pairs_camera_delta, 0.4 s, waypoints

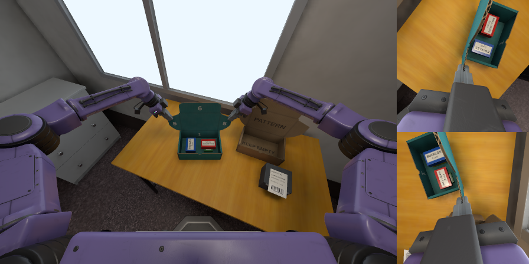R 172 -74 695, -41 49 77, 15 -80 59, 2. L -151 -75 693, 42 49 77, 15 80 -59, 2. Base. Head 0 52. Camera 1457, 0 -62 -79

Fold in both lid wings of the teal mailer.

R: position x=-21 y=+32 z=-22 rotation rx=+1.6 ry=+25.0 rz=+35.2 grip=-1 | L: position x=+21 y=+32 z=-21 rotation rx=+1.2 ry=-24.6 rz=-34.7 grip=-2 | base forward=+0 left=+0 turn_left=+0.0
